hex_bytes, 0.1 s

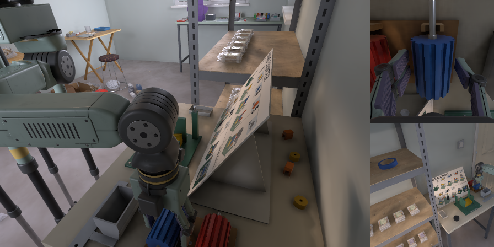R -53 392 238, 0 100 0, -94 0 35, 69. Base. Camera 435, -3 54 84, 100 5 0

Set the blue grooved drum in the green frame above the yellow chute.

8007FE806800800800993800800800
